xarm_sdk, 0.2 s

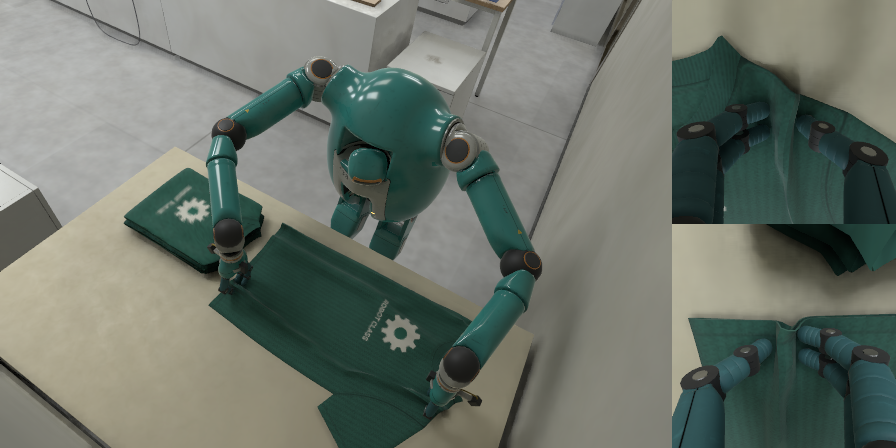R 559 -105 18, 1 -1 -100, -99 -11 -1, 23, tips 0 -20 145, 12 20 146, -12 21 146. L 493 498 18, 0 0 -100, 100 10 0, 24, tips 0 20 145, 12 -21 146, -12 -21 146. Base. Camera 975 443 1098, -55 -33 -76, -60 80 9
right.set_servo_cartesian([559.1, -105.4, 17.9, -179.4, -0.4, -83.9])
right.set_gripper_position(155)
right.move_thumb(0.0, -19.7, 145.5)
right.move_index(11.5, 20.2, 146.0)
right.move_middle(-11.5, 20.6, 146.0)
left.set_servo_cartesian([493.0, 498.0, 17.5, 179.9, 0.1, 95.7])
left.set_gripper_position(161)
left.move_thumb(0.0, 20.3, 145.4)
left.move_index(11.5, -20.8, 145.9)
left.move_middle(-11.5, -20.5, 146.0)
base.move(0.0, 0.0, 0.0)

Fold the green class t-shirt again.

right.set_servo_cartesian([555.6, -106.3, 14.9, -179.4, -0.4, -84.0])
right.set_gripper_position(102)
right.move_thumb(0.0, -14.7, 145.5)
right.move_index(11.5, 16.1, 147.0)
right.move_middle(-11.5, 17.7, 146.6)
left.set_servo_cartesian([489.8, 498.4, 14.5, 179.9, 0.1, 95.7])
left.set_gripper_position(111)
left.move_thumb(0.0, 15.3, 145.4)
left.move_index(11.5, -17.9, 146.5)
left.move_middle(-11.5, -16.6, 147.0)
